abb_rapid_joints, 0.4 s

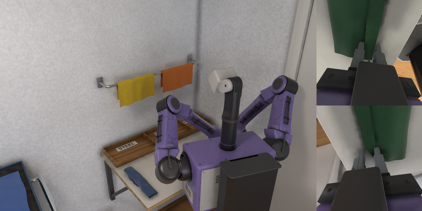R joints 153 26 10 134 -68 -25 -39, 420 -219 23, 24 9 -97, 91 32 26, 24. L joints 129 -10 57 108 -55 -63 50, 368 -68 22, 25 9 -97, -91 -32 -26, 24. Torso joints 678. Base. Camera -752 485 1001, 87 -22 -45, -26 -97 -3
T_ROB_R: MoveAbsJ [152.7,25.7,9.6,133.6,-68.4,-24.6,-38.9], vmax, fine, tool0;
T_ROB_R: g_MoveTo 23.9;
T_ROB_L: MoveAbsJ [128.8,-9.8,57.2,108.0,-54.6,-63.4,49.5], vmax, fine, tool0;
T_ROB_L: g_MoveTo 24.3;
Set_torso [678.3];
Set_base [0.0,0.0,0.0];

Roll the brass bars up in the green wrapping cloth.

T_ROB_R: MoveAbsJ [153.7,25.8,8.8,134.6,-68.8,-24.3,-38.8], vmax, fine, tool0;
T_ROB_L: MoveAbsJ [129.4,-10.1,57.7,108.4,-54.1,-63.5,50.1], vmax, fine, tool0;
Set_base [0.2,0.0,0.0];
